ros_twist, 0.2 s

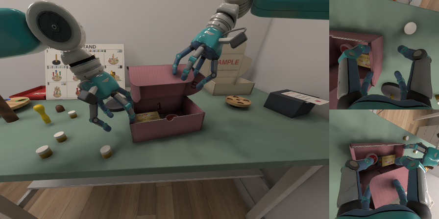R 482 -89 1023, -12 50 -85, 53 76 37, 66, tips 0 -39 123, 39 0 123, 0 41 123, -32 0 123. L 443 112 925, 9 -27 -96, -85 48 -22, 82, tips 0 47 123, 47 0 123, 0 -49 123, -46 0 123. Base. Head -3 30. Camera 165 -6 1103, 87 -5 -50, -5 -100 0

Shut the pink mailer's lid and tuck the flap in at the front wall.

right_twist: {linear: {x: 0.002, y: -0.028, z: 0.008}, angular: {x: 0.00, y: 0.00, z: 0.00}}
right_gripper: {position: 0.099}
right_thumb: {thumb_x: 0.000, thumb_y: 0.000, thumb_z: 0.000}
right_index: {index_x: 0.000, index_y: 0.000, index_z: 0.000}
right_middle: {middle_x: 0.000, middle_y: 0.006, middle_z: -0.002}
right_ring: {ring_x: -0.019, ring_y: 0.000, ring_z: 0.005}
left_twist: {linear: {x: 0.000, y: 0.000, z: 0.000}, angular: {x: 0.00, y: 0.00, z: 0.00}}
left_gripper: {position: 0.067}
left_thumb: {thumb_x: 0.000, thumb_y: 0.000, thumb_z: 0.000}
left_index: {index_x: -0.005, index_y: 0.000, index_z: 0.004}
left_middle: {middle_x: 0.000, middle_y: 0.000, middle_z: 0.000}
left_ring: {ring_x: 0.000, ring_y: 0.000, ring_z: 0.000}
cmd_vel: {linear: {x: 0.000, y: 0.000}, angular: {z: 0.00}}
head: {pan: 0.00, tilt: 0.00}
